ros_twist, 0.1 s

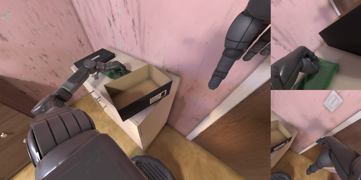R 365 52 343, 0 0 -100, 100 0 0, 96, tips 15 -12 123, 21 106 124, 4 106 125, -13 107 122, -28 104 102. L 440 531 33, 47 -28 -84, -72 44 -54, 5, tips 15 -35 125, 21 -55 126, 4 -54 126, -13 -51 122, -28 -53 110. Camera 131 60 483, 41 50 -76, 68 -72 -11

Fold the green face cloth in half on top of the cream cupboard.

right_twist: {linear: {x: 0.000, y: 0.000, z: 0.000}, angular: {x: 0.00, y: 0.00, z: 0.00}}
right_gripper: {position: 0.096}
right_thumb: {thumb_x: 0.000, thumb_y: 0.000, thumb_z: 0.000}
right_index: {index_x: 0.000, index_y: 0.000, index_z: 0.000}
right_middle: {middle_x: 0.000, middle_y: 0.000, middle_z: 0.000}
right_ring: {ring_x: 0.000, ring_y: 0.000, ring_z: 0.000}
right_little: {little_x: 0.000, little_y: 0.000, little_z: 0.000}
left_twist: {linear: {x: 0.016, y: -0.009, z: 0.022}, angular: {x: 0.03, y: 0.09, z: 0.13}}
left_gripper: {position: 0.000}
left_thumb: {thumb_x: -0.001, thumb_y: 0.010, thumb_z: -0.001}
left_index: {index_x: 0.001, index_y: 0.017, index_z: -0.007}
left_middle: {middle_x: -0.001, middle_y: 0.013, middle_z: -0.001}
left_ring: {ring_x: 0.000, ring_y: 0.000, ring_z: 0.000}
left_little: {little_x: 0.000, little_y: 0.000, little_z: 0.000}
